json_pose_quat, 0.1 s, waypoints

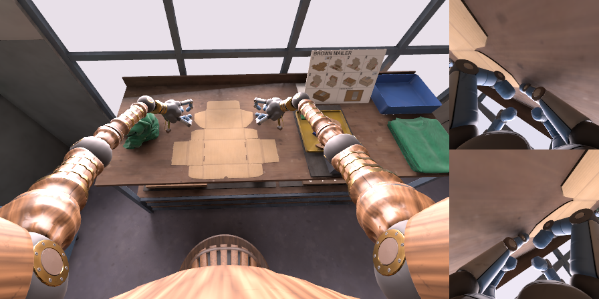R 888 -224 12, 35 61 -72, 36 62 70, 12, tips 0 2 178, 34 0 132, 0 34 132, -34 0 132. L 887 183 13, 35 -60 -72, -36 62 -70, 14, tips 0 -1 178, 34 0 132, 0 -34 132, -34 0 132. Base. Head -2 59. Camera 108 -2 909, 52 -2 -86, -3 -100 0
{"right": {"position": [0.888, -0.224, 0.012], "rotation": [0.096, 0.237, 0.896, 0.364], "gripper": 0.012, "thumb": [0.000, 0.002, 0.178], "index": [0.034, 0.000, 0.132], "middle": [0.000, 0.034, 0.132], "ring": [-0.034, 0.000, 0.132]}, "left": {"position": [0.887, 0.183, 0.013], "rotation": [0.097, -0.240, 0.895, -0.364], "gripper": 0.014, "thumb": [0.000, -0.001, 0.178], "index": [0.034, 0.000, 0.132], "middle": [0.000, -0.034, 0.132], "ring": [-0.034, 0.000, 0.132]}, "base": [0.000, 0.000, 0.000], "head": [-0.031, 1.023]}

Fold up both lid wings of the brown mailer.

{"right": {"position": [0.888, -0.223, 0.009], "rotation": [0.097, 0.238, 0.896, 0.362], "gripper": 0.015, "thumb": [0.000, 0.000, 0.178], "index": [0.035, 0.000, 0.132]}, "left": {"position": [0.887, 0.183, 0.010], "rotation": [0.098, -0.240, 0.895, -0.362], "gripper": 0.015, "thumb": [0.000, 0.000, 0.178], "middle": [0.000, -0.035, 0.132], "ring": [-0.035, 0.000, 0.132]}}
